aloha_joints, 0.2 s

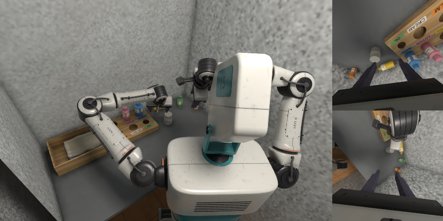R joints 148 7 -92 92 -63 92 -4, 381 30 1136, 50 -2 -87, 86 -3 50, 57. L joints 123 46 -111 116 81 -72 71, 527 186 938, 53 0 -85, 1 100 1, 82. Torso joints 241. Base. Camera -302 205 1666, 75 -6 -66, -4 -100 4
[2.141, 0.795, -1.934, 2.025, 1.417, -1.251, 1.241, 0.64, 2.575, 0.130, -1.609, 1.613, -1.097, 1.599, -0.068, 0.44, 0.241, 0.000, 0.000, 0.000]

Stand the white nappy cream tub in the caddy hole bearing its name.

[2.114, 0.757, -1.914, 2.013, 1.418, -1.227, 1.228, 0.64, 2.575, 0.129, -1.609, 1.613, -1.097, 1.599, -0.068, 0.44, 0.241, 0.000, 0.000, 0.000]
